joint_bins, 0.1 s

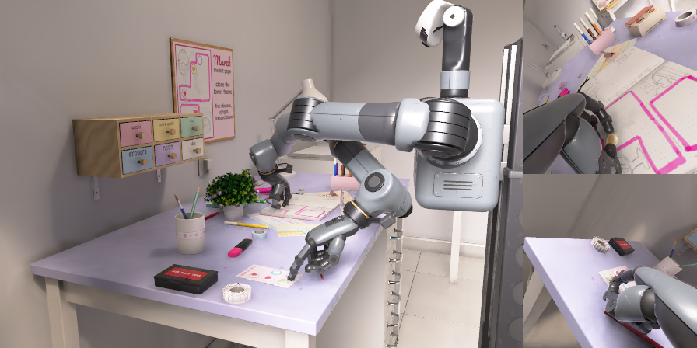R joints 99 -8 -97 101 46 -85 123, 311 289 4, 10 3 -99, 96 27 11, 0, tips 35 77 95, 30 110 121, 6 40 65, -13 38 59. L joints 98 9 -95 60 131 -42 -44, 544 -226 9, 1 1 -100, 11 99 1, 6, tips 17 -29 108, 25 -59 109, 6 -44 74, -13 -41 65. Torso joints 495. Base. Camera 156 1147 376, 31 -94 -17, -95 -31 -2

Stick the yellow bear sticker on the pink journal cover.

128 128 128 128 128 128 128 0 128 128 128 128 128 128 128 128 128 128 128 128 128 128 128 128 128 128 128 21 128 128 128 128 127 128 128 128 128 128 128 128 128 128 128 128
